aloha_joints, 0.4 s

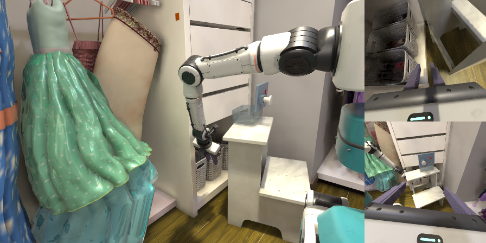R joints 29 48 -18 128 -84 63 -11, 411 -61 732, 23 89 -39, 91 -34 -22, 128. L joints 39 85 -103 79 -100 -10 0, 359 614 333, 58 6 -81, -13 -98 -17, 32. Torso joints 24. Camera -553 204 844, 81 52 -28, 52 -85 -5
[0.682, 1.478, -1.796, 1.382, -1.748, -0.167, 0.001, 0.25, 0.502, 0.833, -0.313, 2.229, -1.466, 1.098, -0.191, 1.00, 0.024]

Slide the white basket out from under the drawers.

[0.797, 1.360, -1.867, 1.251, -1.463, -0.045, -0.223, 0.25, 0.497, 0.832, -0.313, 2.228, -1.467, 1.096, -0.197, 1.00, 0.026]
